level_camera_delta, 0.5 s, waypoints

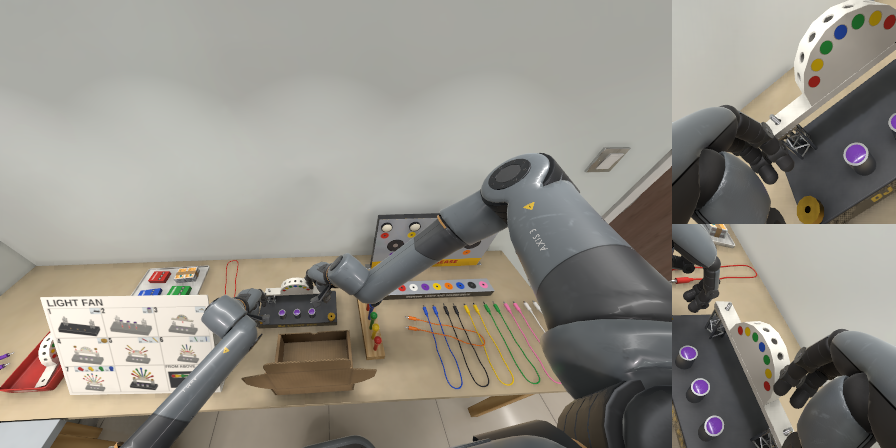R -51 619 377, 0 100 -1, -61 1 79, 48, tips 17 14 123, 26 79 125, 6 79 125, -13 40 67. L -248 693 343, -1 100 -2, 6 -2 -100, 47, tips 16 -15 123, 26 -79 124, 6 -79 125, -13 -40 66. Base. Camera 782, 0 67 74, 100 0 0

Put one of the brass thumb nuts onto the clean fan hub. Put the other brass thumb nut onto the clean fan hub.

R537567477500468501499t500500500i500500500m500500500r500500500 L500513499500500500501t500500500i500500500r500500500
